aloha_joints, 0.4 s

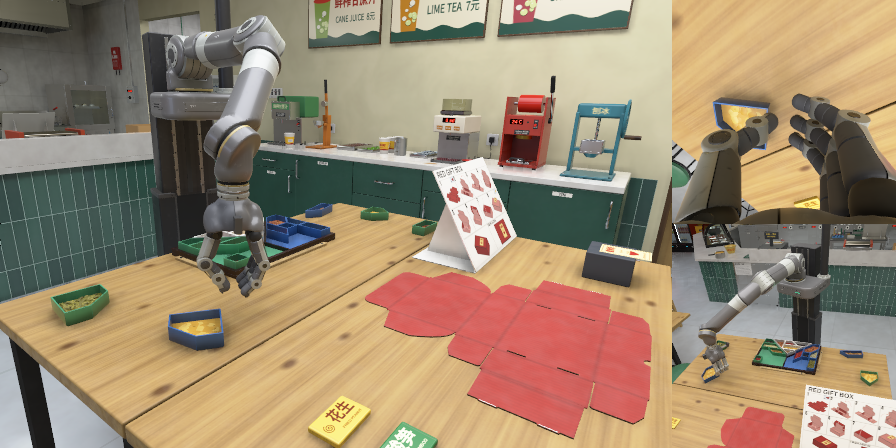R joints -13 84 -46 65 41 64 -132, 716 -137 88, -2 -3 -100, 23 97 -3, 15, tips 0 -20 175, 30 19 178, 0 19 178, -30 19 178. Torso joints 977. Base. Camera 1491 -424 448, -79 55 -28, 56 83 2
[-0.222, 1.462, -0.799, 1.128, 0.720, 1.109, -2.309, 0.10, 0.000, -0.020, 0.175, 0.030, 0.019, 0.178, 0.000, 0.019, 0.178, -0.030, 0.019, 0.178, 0.977, 0.000, 0.000, 0.000]

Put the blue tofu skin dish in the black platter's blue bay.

[-0.083, 1.589, -0.841, 0.829, 0.662, 1.211, -2.192, 0.11, 0.000, -0.021, 0.176, 0.030, 0.019, 0.178, 0.000, 0.019, 0.178, -0.030, 0.019, 0.178, 0.976, 0.000, 0.000, 0.000]
